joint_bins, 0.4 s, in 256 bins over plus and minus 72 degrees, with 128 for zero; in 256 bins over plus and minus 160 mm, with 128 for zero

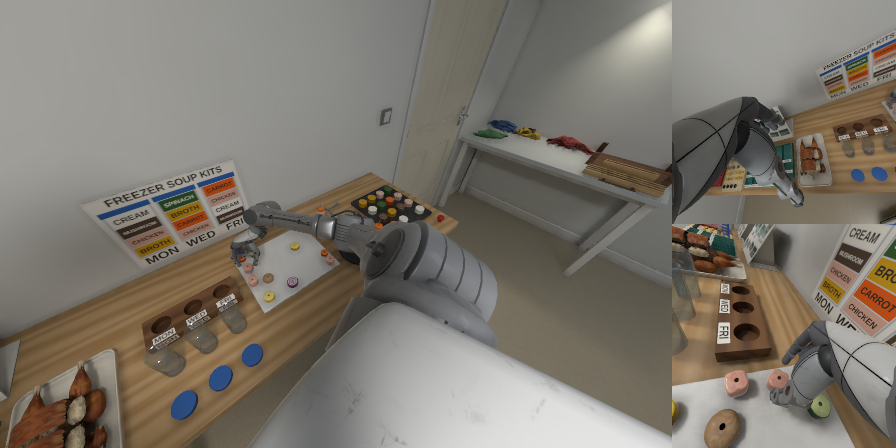R joints 29 43 -26 73 80 -58 -23, 665 -350 59, -17 24 -96, 83 56 0, 28, tips 14 20 134, 16 81 135, 7 47 80, -11 44 71. L joints 112 67 -61 114 -87 97 -107, 473 118 636, 0 0 -100, -100 0 0, 104, tips 9 10 133, 25 -112 135, 6 -113 135, -11 -113 131. Torso joints 921. Base. Head -59 43. Camera 99 -72 765, 37 -63 -68, -86 -51 0

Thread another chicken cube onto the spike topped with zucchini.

128 125 127 121 129 130 122 39 129 135 128 128 121 128 128 128 128 128 128 128 128 128 128 128 128 128 128 255 128 128 128 128 128 128 128 128 128 128 128 128 128 128 128 128 128 128
